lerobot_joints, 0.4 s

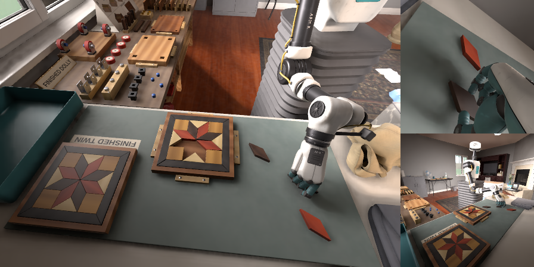R joints 20 1 93 -14 -73 25, 542 -276 11, 0 0 -100, 91 -41 0, 18, tips 17 24 107, 17 69 108, 6 44 65, -9 40 58, -21 39 53. Torso joints 269. Base. Camera 759 -602 538, -63 6 -77, 8 100 1
{"j1.pos": 19.7, "j2.pos": 0.7, "j3.pos": 93.0, "j4.pos": -14.4, "j5.pos": -73.1, "j6.pos": 24.6, "grip.pos": 18, "thumb_x.pos": 17.0, "thumb_y.pos": 23.6, "thumb_z.pos": 106.7, "index_x.pos": 17.0, "index_y.pos": 68.8, "index_z.pos": 107.8, "middle_x.pos": 6.4, "middle_y.pos": 43.7, "middle_z.pos": 65.1, "ring_x.pos": -9.4, "ring_y.pos": 40.2, "ring_z.pos": 58.0, "little_x.pos": -20.9, "little_y.pos": 39.2, "little_z.pos": 52.5, "t1.pos": 268.7, "forward.pos": 0.0, "left.pos": 0.0, "turn_left.pos": 0.0}

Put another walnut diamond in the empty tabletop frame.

{"j1.pos": 20.4, "j2.pos": 1.0, "j3.pos": 95.6, "j4.pos": -13.9, "j5.pos": -76.2, "j6.pos": 23.8, "grip.pos": 3, "thumb_x.pos": 17.2, "thumb_y.pos": 30.9, "thumb_z.pos": 104.4, "index_x.pos": 18.0, "index_y.pos": 61.0, "index_z.pos": 104.4, "middle_x.pos": 6.4, "middle_y.pos": 44.7, "middle_z.pos": 62.9, "ring_x.pos": -10.4, "ring_y.pos": 41.9, "ring_z.pos": 56.5, "little_x.pos": -20.9, "little_y.pos": 40.2, "little_z.pos": 51.6, "t1.pos": 268.7, "forward.pos": 0.0, "left.pos": 0.0, "turn_left.pos": 0.0}
